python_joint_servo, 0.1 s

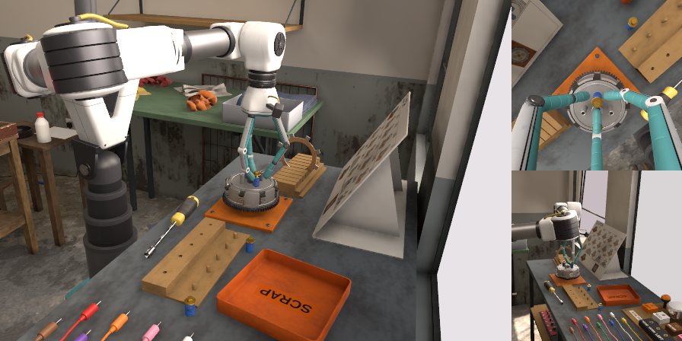R joints 107 31 -90 117 102 -91 -113, 509 -27 109, 0 0 -100, -95 -33 0, 27, tips 0 -20 199, 17 10 199, -17 10 200. Torso joints 291. Base. Camera 848 -803 482, -37 84 -40, 91 42 4
arm.servo_j([1.867, 0.539, -1.577, 2.042, 1.779, -1.581, -1.970])
arm.gripper.move(0.027)
arm.move_thumb(0.000, -0.020, 0.199)
arm.move_index(0.017, 0.010, 0.199)
arm.move_middle(-0.017, 0.010, 0.200)
torso.move(0.291)
base.move(0.000, 0.000, 0.000)

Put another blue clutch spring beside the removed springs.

arm.servo_j([1.855, 0.539, -1.585, 2.046, 1.762, -1.572, -1.968])
arm.move_thumb(0.000, -0.020, 0.200)
arm.move_index(0.018, 0.010, 0.199)
